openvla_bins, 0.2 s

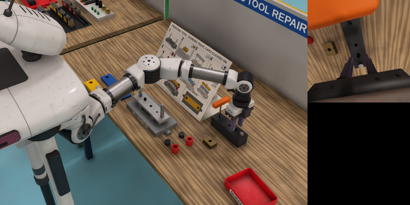R 340 94 1496, 1 76 66, 82 -38 42, 32. Base. Camera 1140, -1 -75 -66

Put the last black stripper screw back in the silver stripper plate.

128 131 132 128 128 128 75 128 128 128
